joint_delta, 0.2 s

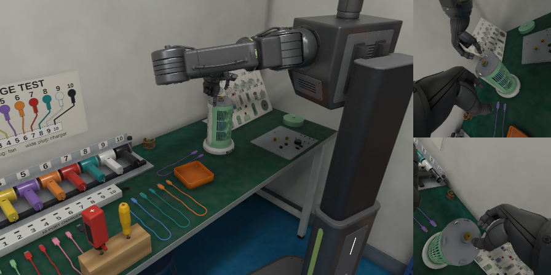R joints 85 8 -101 87 52 -59 65, 540 102 1107, 0 -1 -100, 89 45 -1, 26, tips 12 20 105, 20 59 105, 5 59 105, -8 34 55, -18 33 50. L joints 72 73 -93 131 49 -47 41, 430 204 1096, 0 -2 -100, -86 50 -1, 23, tips 13 -15 104, 13 -64 105, 6 -37 62, -8 -33 55, -18 -33 50. Torso joints 917. Base. Camera -588 836 1582, 76 -45 -48, -50 -87 2

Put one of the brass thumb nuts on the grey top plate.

R500500500500501499499501t500498501i499503501m500498499r500500500l500500500 L500500500500500500500501t500500500i500500500m500500500r500500500l500500499 B500500500
